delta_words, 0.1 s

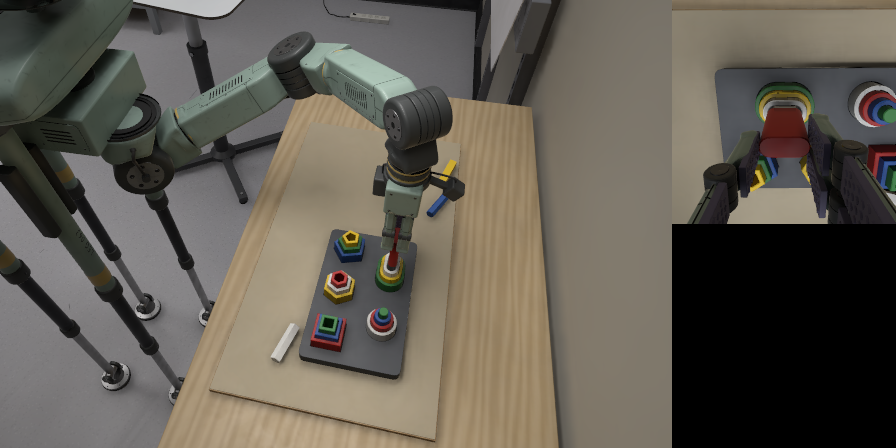R 105 651 492, 0 100 0, -22 0 -98, 34. Base. Camera 820, 0 79 62, 100 0 0

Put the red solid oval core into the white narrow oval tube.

R left 1 down 4 tipaway 0 close 10 B500500500
